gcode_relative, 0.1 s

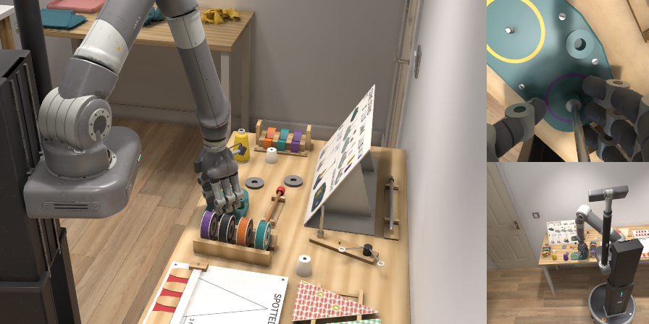R 341 256 51, 3 -5 -100, 61 -79 6, 41, tips 0 -36 176, 30 24 178, 0 29 178, -30 24 178. Base. Camera 417 -1145 1010, 0 86 -51, 100 1 1

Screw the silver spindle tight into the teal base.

G91 G1 X0.9 Y-0.6 Z19.8 A0.0 B0.0 C0.0 S32.7
M100 (thumb) 0.0 4.2 -0.7
